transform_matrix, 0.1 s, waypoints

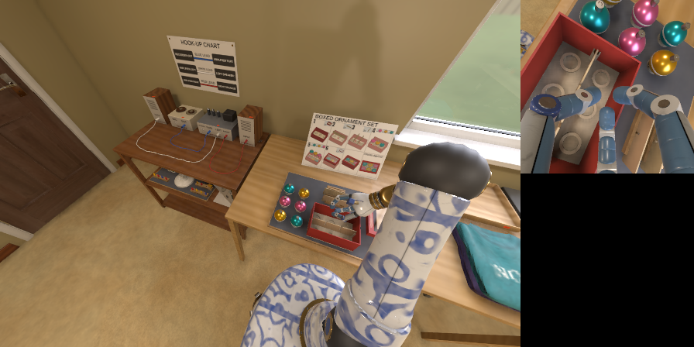R 457 18 120, -1 61 -79, 100 1 0, 16, tips 0 -16 146, 14 8 146, -14 8 146. Base. Camera 12 179 760, 61 24 -75, 36 -93 0
matrix: -0.010 1.000 -0.012 0.457 0.791 0.015 0.612 0.018 0.612 -0.003 -0.791 0.120; gripper: 0.016; thumb: 0.000 -0.016 0.146; index: 0.014 0.008 0.146; middle: -0.014 0.008 0.146
base: 0.000 0.000 0.000

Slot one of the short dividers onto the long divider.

matrix: -0.003 1.000 -0.006 0.542 0.930 0.005 0.368 0.024 0.368 -0.005 -0.930 0.113; gripper: 0.021; thumb: 0.000 -0.018 0.146; index: 0.016 0.009 0.146; middle: -0.017 0.009 0.146
